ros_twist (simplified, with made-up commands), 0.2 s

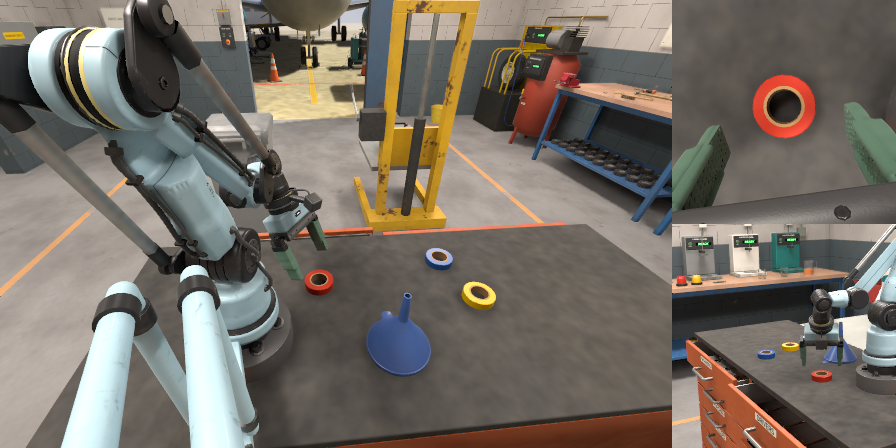R 148 103 68, 26 -30 -92, -74 -67 0, 94. Camera 32 -358 484, 30 77 -57, 93 -36 0

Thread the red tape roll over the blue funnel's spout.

twist: {linear: {x: 0.017, y: -0.021, z: -0.044}, angular: {x: 0.00, y: 0.00, z: 0.02}}
gripper: {position: 0.094}
